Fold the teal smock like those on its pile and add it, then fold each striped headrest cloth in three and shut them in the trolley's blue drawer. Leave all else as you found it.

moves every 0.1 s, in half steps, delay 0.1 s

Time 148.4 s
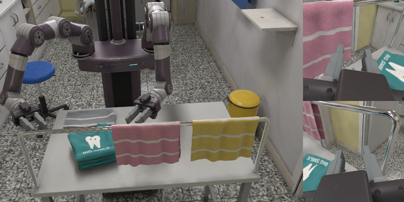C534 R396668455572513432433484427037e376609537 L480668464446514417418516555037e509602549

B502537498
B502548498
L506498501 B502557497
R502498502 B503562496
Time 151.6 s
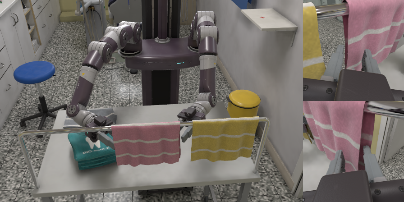C534 R470674442577515438440486421037e444628534 L521671446443514419421515559037e558616544

R514496503500496500500 L492496501502506500500
R512498501500494500500 L494498499502506500500
R512498501 L494498499500506500500
R510498503502496500500 L494498499500508500500
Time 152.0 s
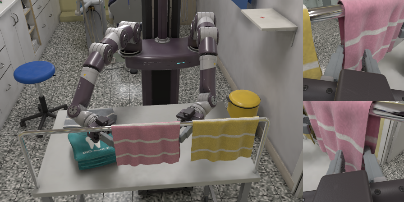C534 R473674442579515441443486419037e444630533 L518671446438515423424515563037e558617543

R508496503502496500500 L496496502502508500500
R506496503
hold
hold
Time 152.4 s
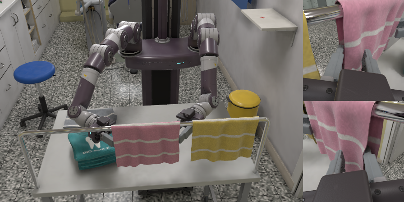C534 R474674442580516443444487418037e445631533 L518671446436515425426514566037e558618542

R502498504
hold
hold
hold
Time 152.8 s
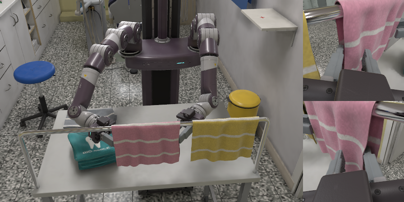C534 R473674442580516442444487418037e445631533 L518671446436515425426514566037e558618542

R502496504
hold
hold
hold
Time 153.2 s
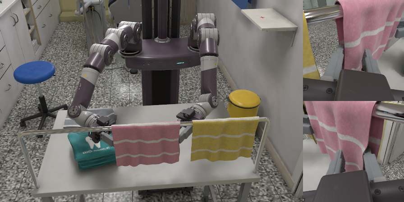C534 R473674442580516442444487418037e445630533 L518671446436515425426514566037e558618542

hold
hold
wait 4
R502496502500500500489 L500498502498500500489
hold
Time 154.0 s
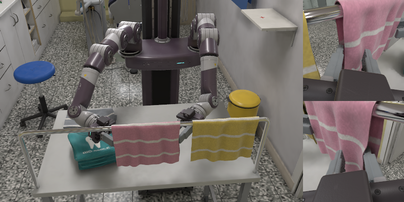C534 R473674442580516442444487418037e445630533 L518671446436515424426514566035e558618542

hold
hold
R502498504500500500488 L504496502500500502490
L504496502500500502490
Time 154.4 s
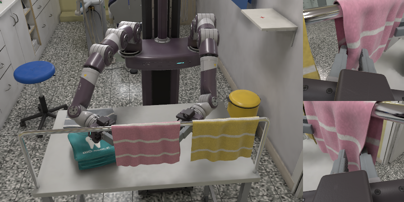C534 R473674442580516443444487418015e445631533 L518671445436515424426515565016e558618542

L502498502500500500497
hold
hold
R504496502498500502486 L502496504500500500493
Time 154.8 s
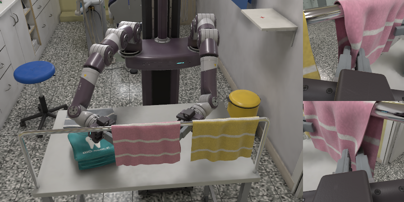C534 R473674442580516443444487418014e444631533 L518671445436515424426515566013e558618542

L502496504500500500493
R502496504500500500500 L502498502500500500495
L502498502500500500495
L502498502500500500495
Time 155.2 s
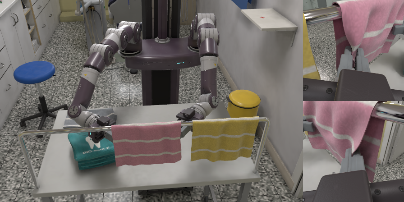C534 R473674442580516442444487418002e444630533 L518671445436515424426515566010e558618542

hold
hold
hold
hold
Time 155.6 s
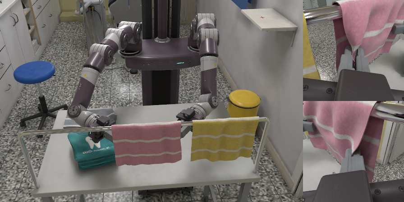C534 R473674442580516442444487418002e444630533 L518671445436515424426515566010e558618542

hold
hold
L502496504
hold
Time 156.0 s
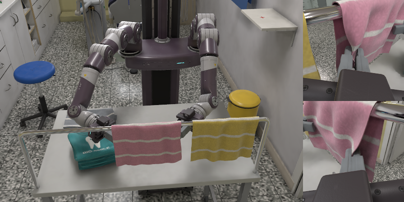C534 R473674442580516443444487418002e444630533 L518671446436515424426515566010e558618542

hold
hold
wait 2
R500492518500498502500 L500490520500502500500
R499484534500496502500 L501484536500504500500
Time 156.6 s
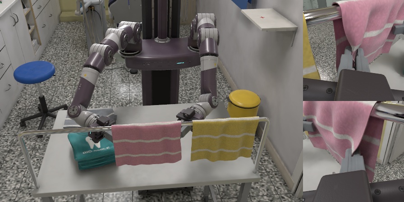C534 R473674443580516443444486418002e444629533 L518670447436515425426514566010e558616543

R496474546500494502500 L500476546500504498500
R498468550502494502500 L500470548502506498500
R498456546502492504500 L500460546502508498500
R499442540502490504500 L501448540502510498500
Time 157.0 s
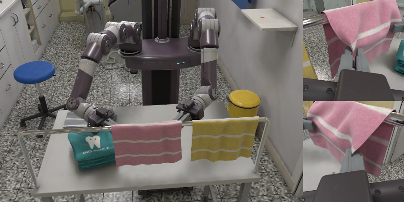C534 R472668452582518446447486416002e443616536 L517665456434517427429515568010e559606547

R499426536502488504500 L501434534502510496500
R499414536502488504500 L501424534502510496500
R499408538502488504500 L501420536502512496500
R499410540502490502500 L501418538502512498500
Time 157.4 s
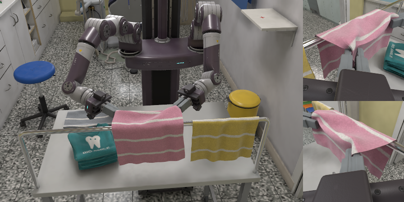C534 R471649460585521452454486412002e443602542 L517648464429520433435515574010e561593554

R498414546502492502500 L500420544502510498500
R498418550502494502500 L498422548502508498500
R495418556 L497420554502508498500
R495418560500496502500 L497418560502508498500
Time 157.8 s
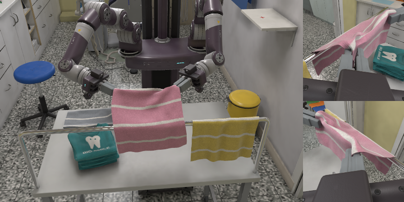C534 R470632470586522455457486411002e443587551 L517632475426522437438515577010e562579565

R496424566500494504500 L499422564502508498500
R496434570 L498432568502510496500
R496450572502496504500 L498448572502510496500
R495466576502494504500 L497466576502510498500
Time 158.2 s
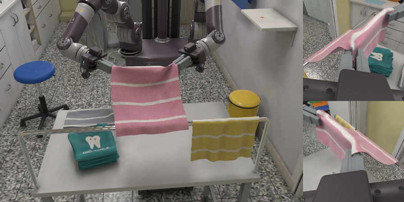C534 R468621483586525456458485410002e446575563 L516620487423525441442515580010e562568579

R499486586502490502500 L501486586504512498500
R504502595504486502500 L506502595504514498500
R509516605506484503500 L511516605504516500500
R512524611506482503500 L515524610506518501500
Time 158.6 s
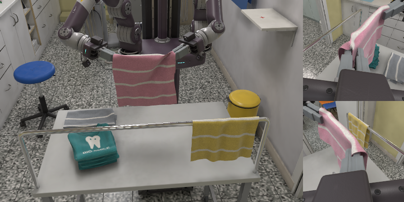C534 R468621502589527463465487407002e447568573 L517620506419526448449513585010e563563591

R513528607504482502500 L515528608506518499500
R510532597504482502500 L514532600506516499500
R505538585504484502500 L509538587504514498500
R501544576504488502500 L503544577504512500500e505500506
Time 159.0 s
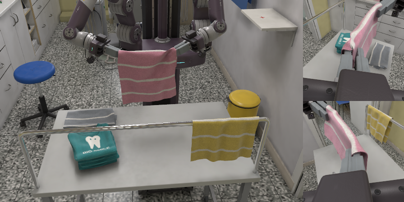C534 R470629524592529475477489403002e447566579 L519629529414529458460510591010e565562599

R502552570504490500500 L504552571502510500500e505502492
R502560566504492500500 L504560567502508500500e508510481
R500566564504492502500 L502564564504508500500e509516471
R501566560504492502500 L503566560504508500500
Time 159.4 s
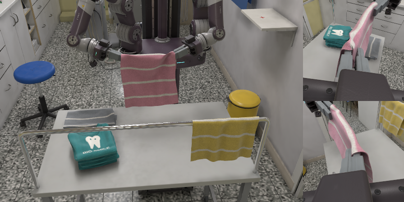C534 R470640536593529479481491402002e443568579 L519640541412529463464509593010e566564596

R501562554504490502500 L503564554502508500500
R500560548502490502500 L504558549502508500500
R499550540502492502500 L502548542504508498500
R499538532502494502500 L503538534502508498500
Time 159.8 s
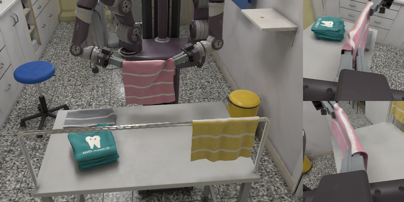C534 R470653546594529485487493401002e436574577 L519652551410530469469507595010e569570587

R500522520502494502500 L502522520
R501508510
hold
hold
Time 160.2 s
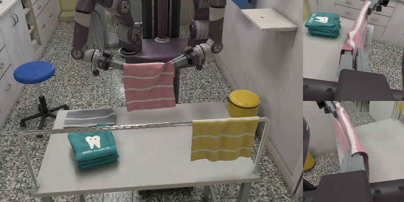C534 R470656549595530488489494401002e435576576 L519655553409530471471507596010e569571585

hold
hold
hold
hold
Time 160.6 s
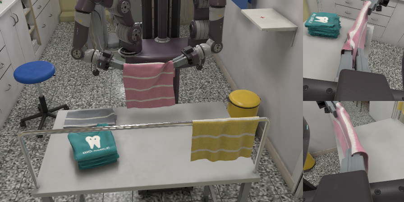C534 R470656549595530488489493401002e435576576 L519655553409530471471507596010e569571585

hold
hold
hold
hold
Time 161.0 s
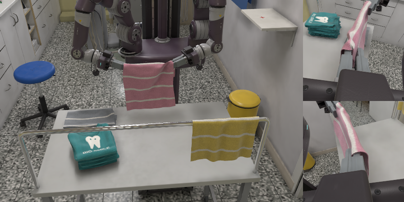C534 R470656549595530488489493401002e435576576 L519655553409530471471507596010e569571585

hold
hold
hold
hold
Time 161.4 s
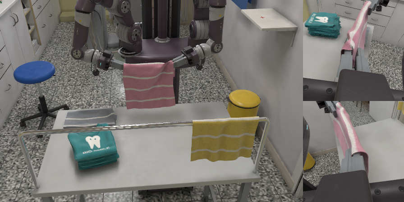C534 R470656549595530488489493401002e435576576 L519655553409530471471507596010e569571585

hold
hold
hold
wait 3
R500516498498500500500 L502518498498500500500
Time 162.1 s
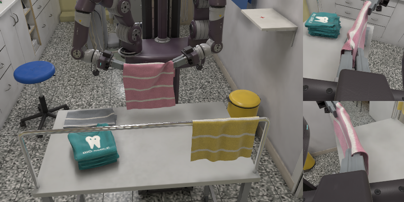C534 R470656549595530488489493401002e435576576 L519655553409530471471507596010e569571585

R501536494494500501500 L502536496496502500500
R499548490494498501500 L503548490494502497500
R501550488494498501500 L505550486492502497500
R502546482492498503500 L506546482492502497500
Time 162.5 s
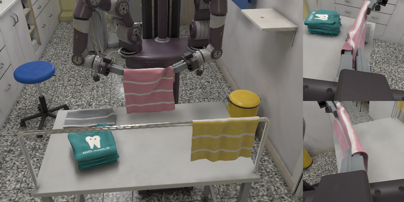C534 R470667546595529488491489401002e430583570 L519666551409529471474512596010e571580575

R502540476490498503500 L506540478490502495500
R503536470490498503500 L505538470490502495500
R503534462490498503500 L505536462490502497500
R502534458490498503500 L508536458490502497500
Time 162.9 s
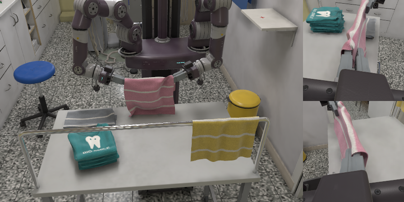C534 R471674540595530488494482402002e429591563 L520673544409530471476518595010e572588567

R504536456490498503500 L508536458490502495500
R504538456488498503500 L506538456488502495500
R502540456488498503500 L506542454488502495500
R502544452488498503500 L506546452488502495500
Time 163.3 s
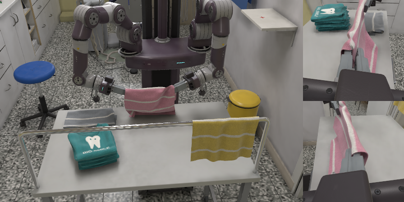C534 R472684529595530489497473404002e429600555 L521683533409530472479527594010e572597560

R502546448488498505500 L508546451488502495500
R504546450488498505500 L508546451488502495500
R504542454488500505500 L508542453489502493500
R501534460488500503500 L507536460491502493500
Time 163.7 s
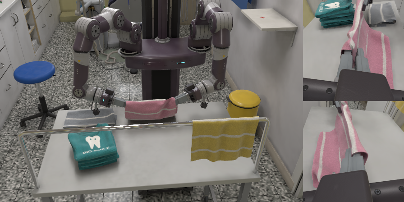C534 R473693520594531488500466406002e431610548 L522692524409531472483534592010e573607554

R501526470490498503500 L505528470490502495500
R501514484 L503514484
L504502494
hold
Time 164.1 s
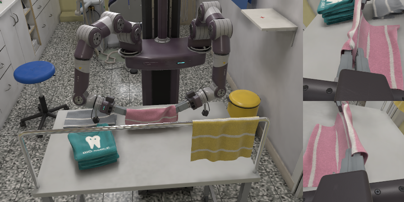C534 R473697515594531488501462408002e432615546 L522696520410532471484538591010e573612552

hold
hold
hold
R496464520508504499500 L500464520508496503500
R496430542516506497500 L500430542515494507500
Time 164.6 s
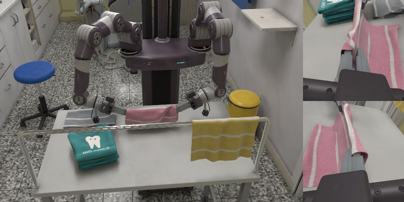C534 R473694516594531487500464407002e431612547 L522694521410532471483536592010e572609553

R495408558520506496500 L499410558519494508500
R495404564521506494500 L498406564521494510500
R495412562521504494500 L497412562519496510500
R495424560518502496500 L497422558515498507500
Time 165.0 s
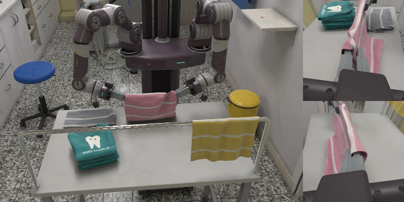C534 R472676529594531487493478403002e432594558 L521675533410531470476522595010e572591564

R495432558516502497500 L497432556516498505500
R495438560514504497500 L497438558516496505500
R497450558514504495500 L497452558514496505500
R497466554514502495500 L497466554514498505500
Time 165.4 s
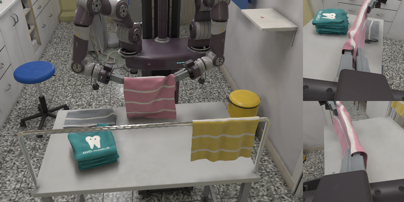C534 R471665539594531486490488401002e433582568 L520664543410531470472512595010e570578576

R496482550510500499500 L498482550
R496492548 L498492548e502492524
R496496546e488490521 L500498546e502498524
R498498544e487492517 L500498544
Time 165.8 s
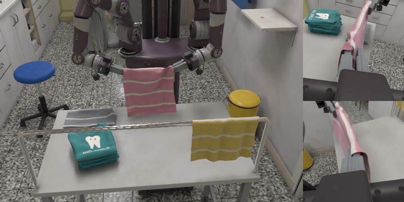C534 R470661549594530487489493401002e432579574 L519661554409530471471507596010e570576582

R497498534 L499498536
R498498526 L500500526
R499500514 L501500514
R499502508 L503502506
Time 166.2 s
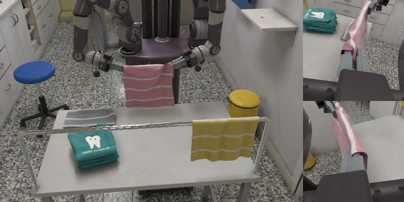C534 R469662556594530488489493401002e430578577 L518661560409531471472507596010e570576584

R500506504 L504504504
R500508498 L502508498
R502516474 L504518474
R505526446 L507526446
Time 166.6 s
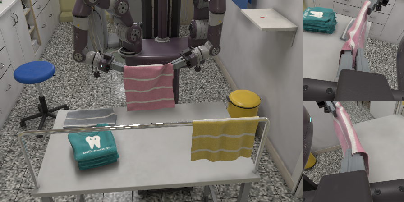C534 R469663555595530488490493401002e429580574 L518663560409530471472507596010e571578581

R506532426496500500500 L508532426498500500500
R505534422492500501500 L509536422494500497500
R504536434490500503500 L508538434488502497500
R504538448488500503500 L508540449486502497500
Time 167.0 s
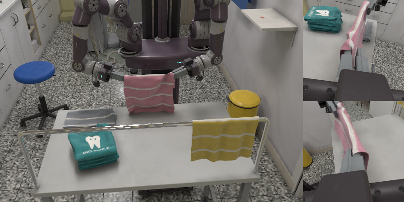C534 R471671539595530489492489401002e430589563 L520671543409530472474511596010e571586570

R504542456486498503500 L508542458486502495500
R502544458486498503500 L506544458486502495500
R502548456486498503500 L506550456488504495500
R502554452488498505500 L506554452488504495500
